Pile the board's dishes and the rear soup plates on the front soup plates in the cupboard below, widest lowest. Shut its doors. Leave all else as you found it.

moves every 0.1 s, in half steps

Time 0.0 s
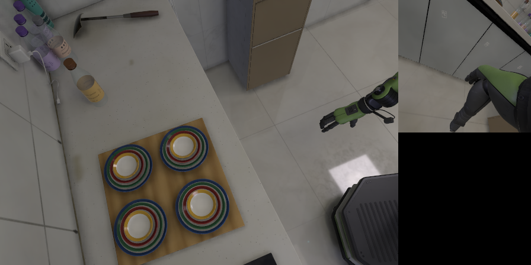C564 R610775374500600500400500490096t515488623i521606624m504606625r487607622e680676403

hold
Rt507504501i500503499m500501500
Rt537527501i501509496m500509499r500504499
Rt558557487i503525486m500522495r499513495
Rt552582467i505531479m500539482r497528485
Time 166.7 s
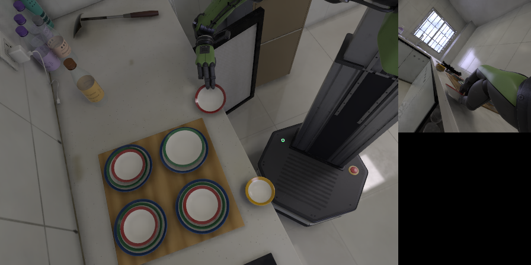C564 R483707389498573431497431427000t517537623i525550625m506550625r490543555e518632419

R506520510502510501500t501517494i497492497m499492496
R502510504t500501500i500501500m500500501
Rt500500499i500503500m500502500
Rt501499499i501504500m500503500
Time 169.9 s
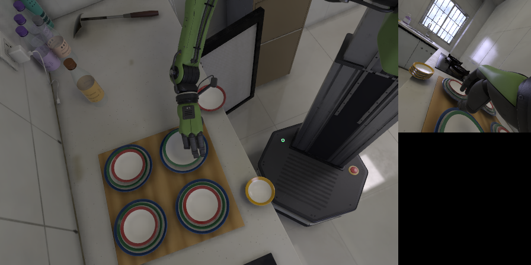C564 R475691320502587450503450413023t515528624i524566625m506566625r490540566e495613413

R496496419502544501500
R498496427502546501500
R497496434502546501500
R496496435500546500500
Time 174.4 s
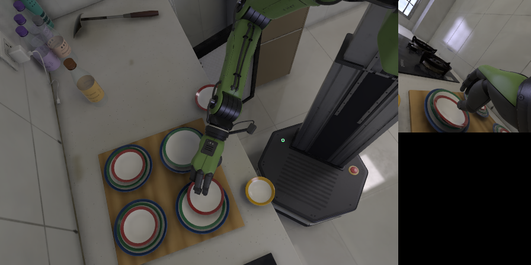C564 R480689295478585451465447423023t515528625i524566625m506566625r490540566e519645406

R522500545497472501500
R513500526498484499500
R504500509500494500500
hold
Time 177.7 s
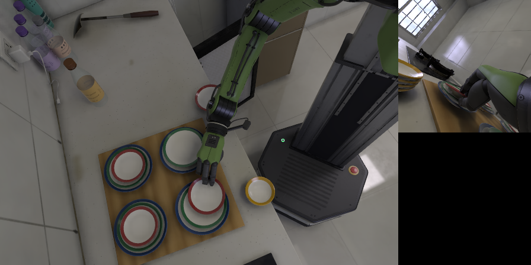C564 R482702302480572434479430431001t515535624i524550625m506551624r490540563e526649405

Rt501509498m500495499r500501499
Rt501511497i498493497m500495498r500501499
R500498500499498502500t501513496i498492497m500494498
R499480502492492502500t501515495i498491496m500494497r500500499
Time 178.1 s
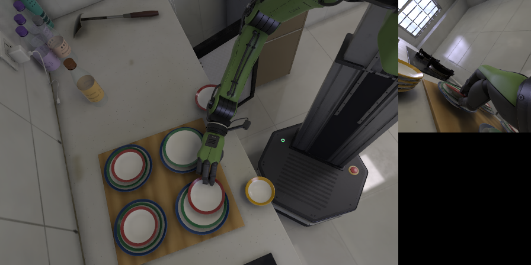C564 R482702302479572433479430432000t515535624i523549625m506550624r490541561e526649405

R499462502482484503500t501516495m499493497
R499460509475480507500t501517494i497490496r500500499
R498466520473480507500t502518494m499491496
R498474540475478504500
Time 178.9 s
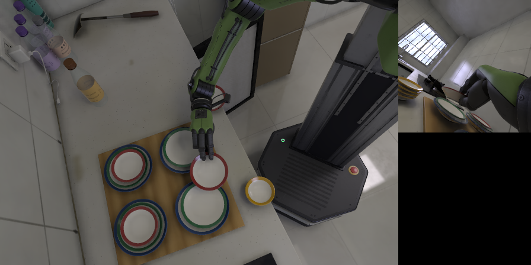C564 R481690320503555416502416445000t515535624i525547625m503550625r490541559e513637411

R497486602511472502500t504525490i495488495r500501499
R497486602511474502500t504526489i494488494m501488493
R497486602511476502500
R498488605511478502500t504528488i493488494m500487492r500500499
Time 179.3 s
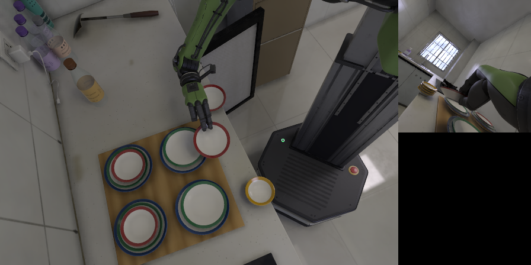C564 R481688340517561422513421441000t515535624i526546624m507550625r490542559e505624416

R499488603511480502500t504529487i493487494
R499486603511484504500
R499486603511486504500t504530486i493484492m497486491r500501499
R501488602510490503500
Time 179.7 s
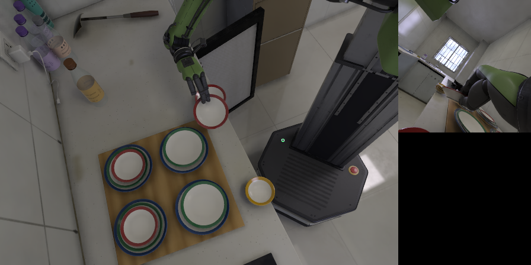C564 R480686365526568432524427436000t515536624i523548625m507550625r490542558e501615418

R503488596510492503500t505532485i495483491m498485490r500501499
R501490579508496502500
R499492557505498503500
R501496531
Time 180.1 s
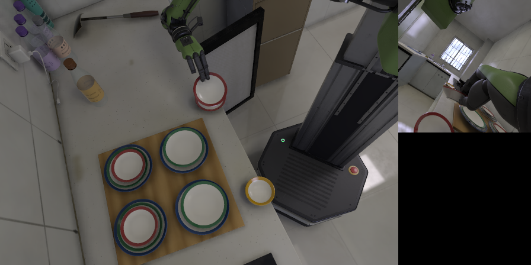C564 R480684383526573436528431433000t514536624i523548625m505550625r490543557e501611420

hold
hold
hold
R502500501
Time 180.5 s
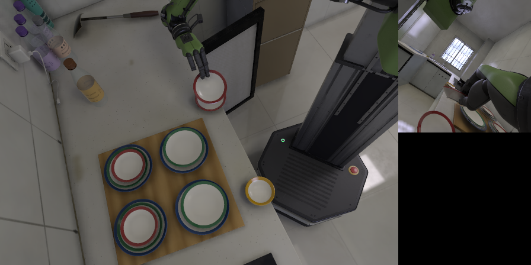C564 R480683384526573437528431433000t514536624i523548625m505550624r490543557e501611420

hold
hold
hold
R506524501500512500500
R511548502500526500500
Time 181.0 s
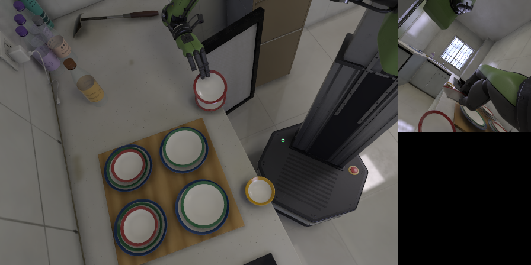C564 R480685384524573436526432432000t514536624i523548625m505550624r490543557e502613421

R511556504500530500500
R510554506500528500500
R508552514500528500500t506532485m499484490r500500499
R507548520500526500500
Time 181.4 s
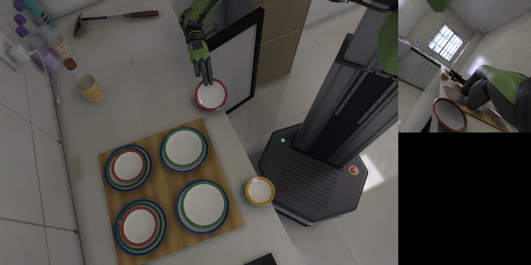C564 R482697386510573432510431428000t514536624i523548625m506549624r490543557e512623422

R506542517500522500500
R507536508500518500500t504525490i496486494m499488493
R505522503500510500500t501509497i499495498m500496498
R502508501t499500500i500501500m500502500
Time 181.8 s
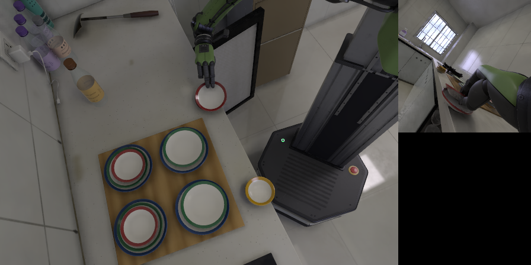C564 R483704388501573431501431427000t515535624i523548625m506549624r490543556e517630420

R500502500502500501500t500499500i500504501m500503501
Rt500498499i500504500m500505500
Rt500497499i500504500m500505500
Rt500495499i500510500m500509500r500498505
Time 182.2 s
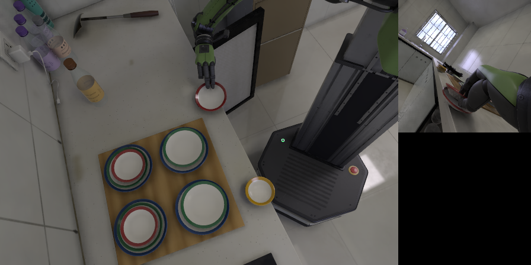C564 R483705388500573432501432427006t515531624i523552625m506553624r490543556e517630420

Rt500496500r500499505
Rr500499505
Rm500502501r500499505
Rt501499501r500499505
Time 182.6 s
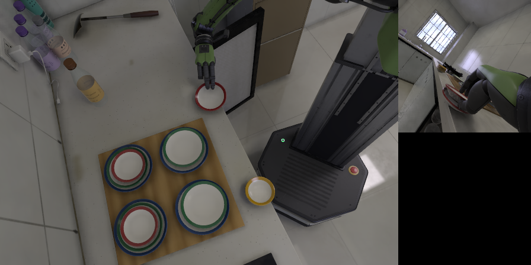C564 R483705388500573432501432427017t515528624i523560625m506560625r490542561e517630420

Rt501500501r500499504
hold
R500500500
hold
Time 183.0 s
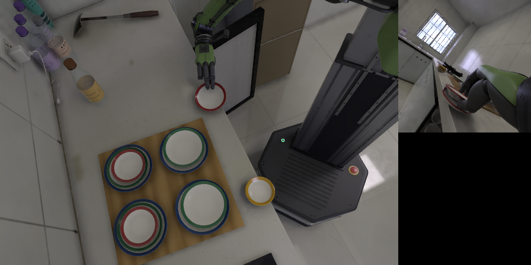C564 R483705388500573432501432427017t515529624i523561625m506561626r490541566e517630420

hold
hold
hold
R498498499
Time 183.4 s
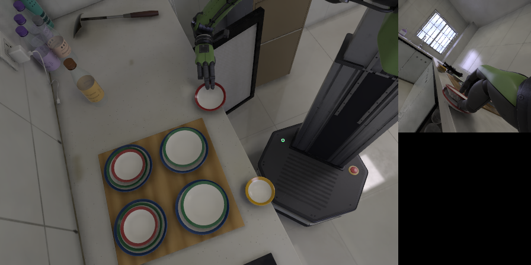C564 R483705388500573432501432427017t515529624i523561625m506561626r490540566e517630420

Rt499500500
Rt499501500
R501500498
hold
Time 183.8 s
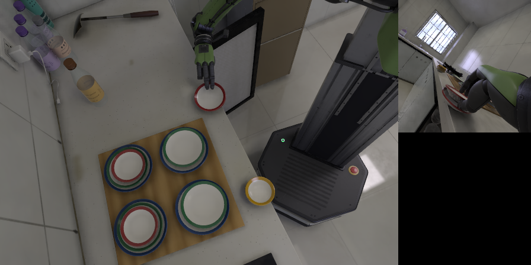C564 R483705388500573432501432427017t515528625i523561625m506561626r490540566e517630420

R502500501t500496500i500505500m500505500
R501496510t500495500
R501490522500498500500
R498484527504494500500t500495500
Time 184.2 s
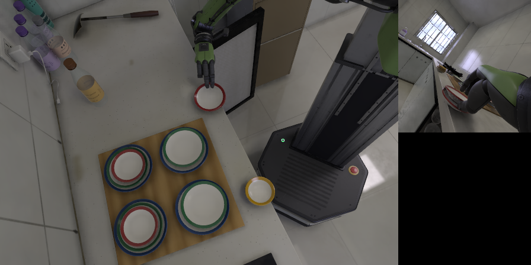C564 R483704390501573432501432427025t515526625i523565625m506565626r490540566e517630420

R491474527510488499500
R476450514513474501500t500502500
R459438490513466501500t500505500
R444454456511476502500
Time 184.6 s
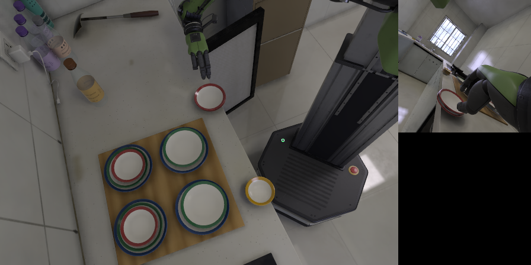C564 R478695393511579439514438422026t515525625i523566625m506566626r490540566e508619422

R436476431508492502500
R433488420506504501500
R433494420504508500500
R433498420503512502500
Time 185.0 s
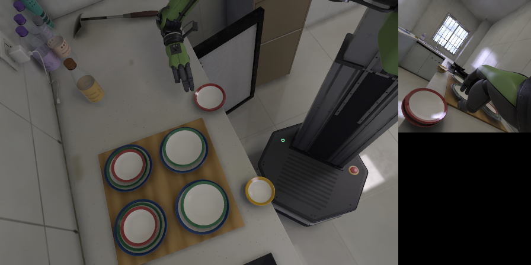C564 R464691377511582444515443420023t515528624i523566625m506566626r490540566e499614417

R429498418503516502500
R431496419504522500500
R434496418504524500500
R434496418503528502500
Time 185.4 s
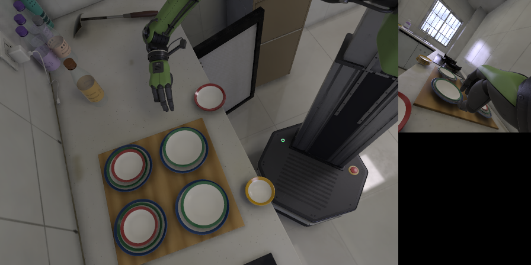C564 R451691362505583445506445417023t515528624i523566625m506566626r490540566e495615412

R433498420503530502500
R433498420504534500500
R434498418504538500500
R436498419504542500500
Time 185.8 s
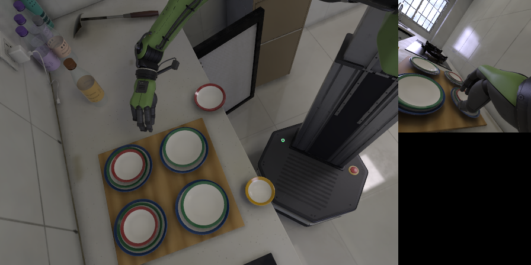C564 R435690342491585449483448416023t515528624i523566625m506566626r490540566e492617408

R442498428504544500500
R448498433504546500500
R454498439503546499500
R459498447503546499500
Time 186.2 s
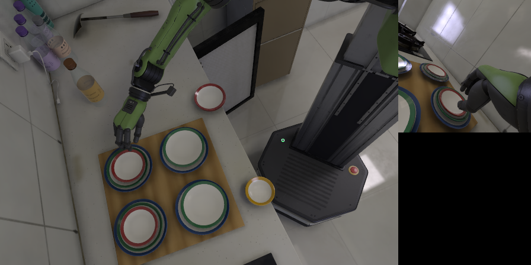C564 R423689328476587457457451424023t515528624i523566625m506566626r490541566e492621404

R462500450503548499500
R464498450503548499500
R463498451502548501500
R462498453503540499500
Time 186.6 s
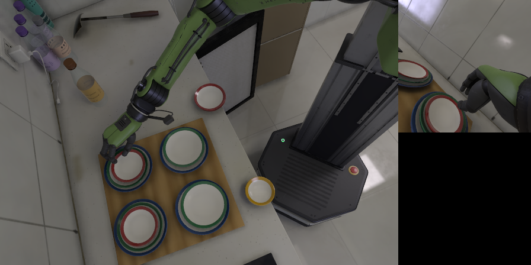C564 R416688319465588467435452441023t515528624i523566625m506566626r490541566e494631397

R468500459501532498500
R480500475
hold
hold
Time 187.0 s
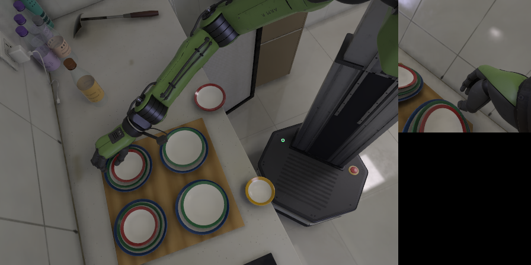C564 R410688312460588475425453454023t515528624i523566625m506566626r490541566e495638388

R500498500500500500500
hold
R499502497
R491508488500504500500
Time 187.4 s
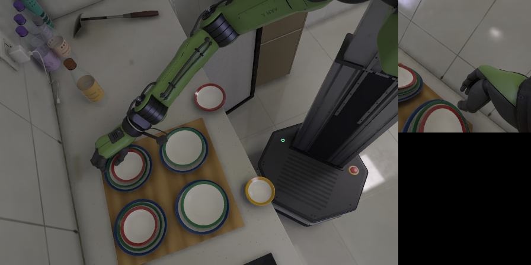C564 R410688312460588475425453454023t515528624i523566625m506566626r490541566e495638388

R483514474500506500500
R475522460500506500500
R470528455500506500500
R475532463
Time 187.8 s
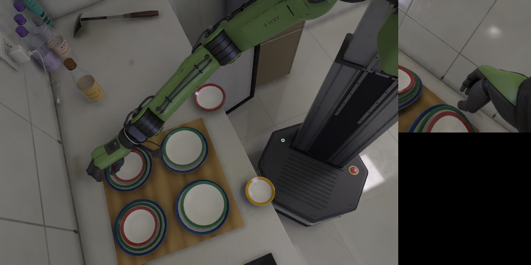C564 R405693305459588477423453457023t515528624i523566625m506566626r490541566e496643374

R483530474
R491526488
R498522499500498500500
R507516508
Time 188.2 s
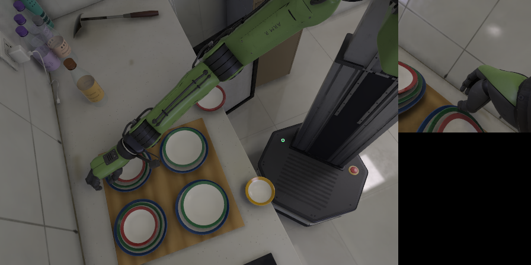C564 R403699301459588477423453457023t515528624i523566625m506566626r490541566e497645365

R512508516500498500500
R514506520500496500500
R516508521500496500500
R517510519500496500500
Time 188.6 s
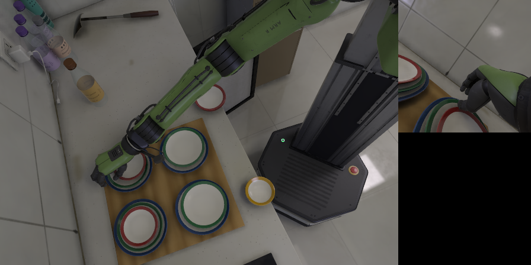C564 R405701304460588476424453455021t515529624i523566625m506566626r490541566e498646370

R515506518500496500500t500498500
R509486512
R507462508t500497500
R518450522498492503500
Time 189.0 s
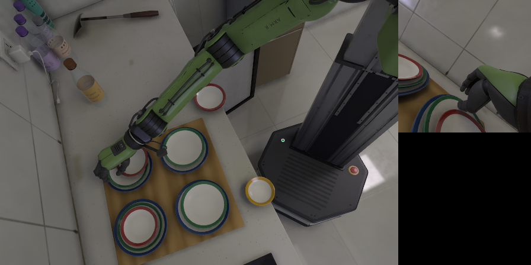C564 R408698308460588475425453454023t515528624i523566625m506566626r490541566e498644377

R533450540497480505500
R543462550497466505500t500501500
R545478551496458502500t500501500
R540490546496456502500
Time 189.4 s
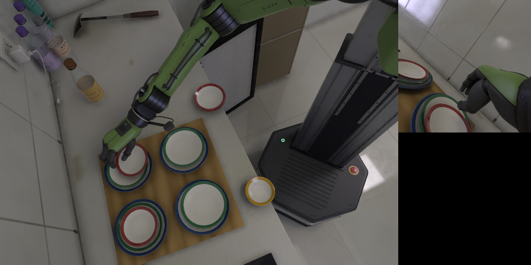C564 R416690317464586465438449440023t515528624i523566625m506566626r490541566e495633396

R537494540496458502500
R536498542496460502500
R537498544496460502500
R534498541497466501500
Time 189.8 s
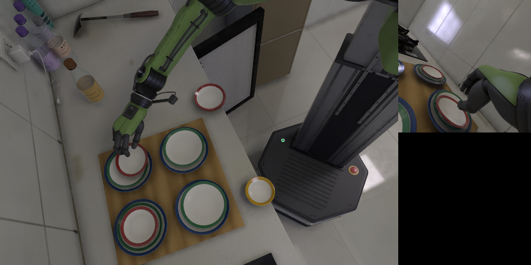C564 R424689326474585453460447425023t515528624i523566625m506566626r490541566e494624403

R528498535497474501500
R517498519497484501500
R508498507
hold
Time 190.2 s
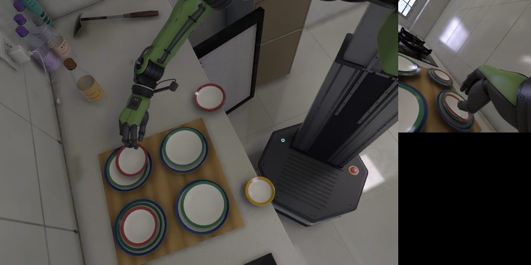C564 R428689330481584449471445422023t515528624i523566625m506566626r490541566e493622405

hold
R498514508492502502500
R496530516483504506500
R495542520479508509500
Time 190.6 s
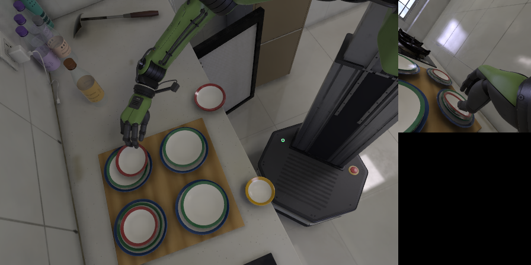C564 R428691331479581446470442424023t515528624i523566625m506566626r490541566e496627403

R496544516479510509500
R495540501484512507500
R493532489493512505500
R492524482499512502500
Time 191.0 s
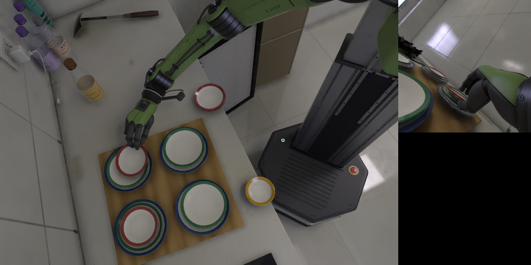C564 R426699333470572437469431435023t515528624i523566625m506566626r490541566e500639394

R494520483500510500500
R496512491
hold
Rt500497501
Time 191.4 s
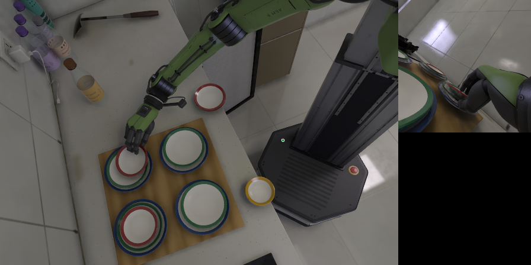C564 R425702330466572439465430437020t515530624i523566625m506566626r490541566e501641391

Rt500501501i500495500m500495500
Rt500502501
Rt500503501i500495500m500494500
Rt500504500i500494500m500494500
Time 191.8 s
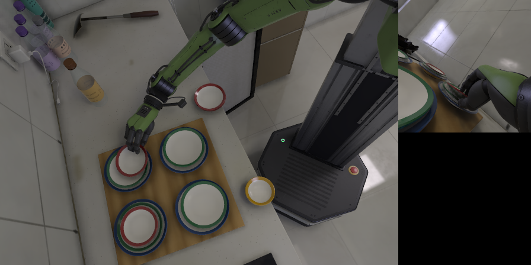C564 R425702330466572439465430437012t515533625i523561626m506560626r490541566e501641391

R501500498500500500500t500505500i500494500m500494500
Rt500506500i500494500m500494500
Ri500494500m500494500
Rt500506500i500494500m500495500
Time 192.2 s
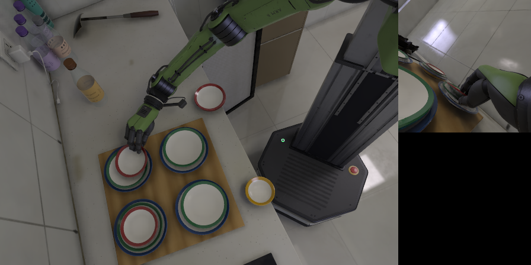C564 R425702330466572439465430437002t515537625i524554626m506554626r490541566e501641391

Rt500507497i499496498m500497498
Rt502521491i498491495m499491494r500500498
Rt504532483i496485492m499486490r500500497
Rt504534482i496484492m499484490
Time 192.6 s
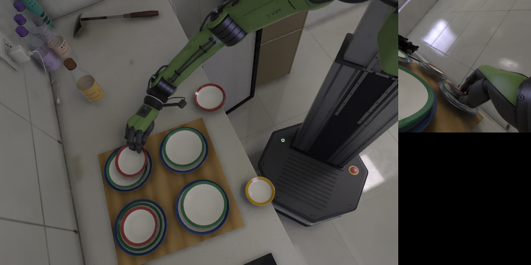C564 R425702330466572439465430437000t515540624i523553625m503553625r490541563e501641391

Rr500500497
Ri498483492m502485492r500500497
Ri500482492
Rr500500497
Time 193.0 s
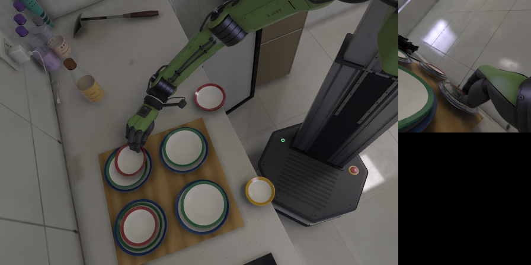C564 R425702330466572439465430437000t517540624i523553625m506552625r490541560e501641391

hold
Rt502533483i494486493m498484490r500501497
hold
R500496500499498502500
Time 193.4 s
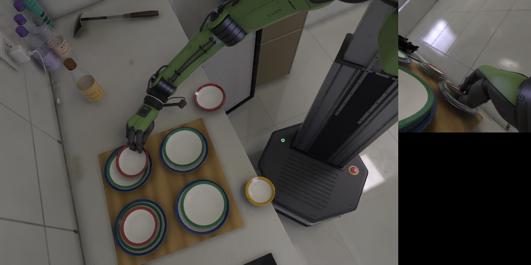C564 R425702330466572439465430437000t516539624i526552625m506553625r490541557e501641391

R500478500493492505500i494486493r500501499
R499460502483486509500
R505458507475486511500
R516466516472486512500t504532483i497483492r499501499
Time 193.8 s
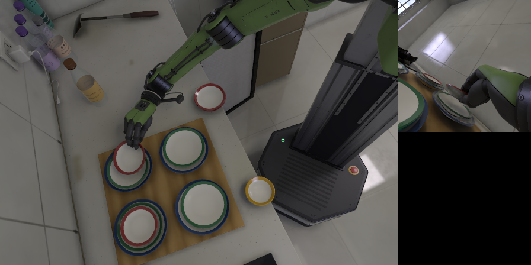C564 R425696331468563429474422443000t515540624i522554625m506553625r490542556e499641389

R531474527478484510500
R543478541487480506500
R554480554497474501500t503530484i501480491m499485491
R563482564505470499500
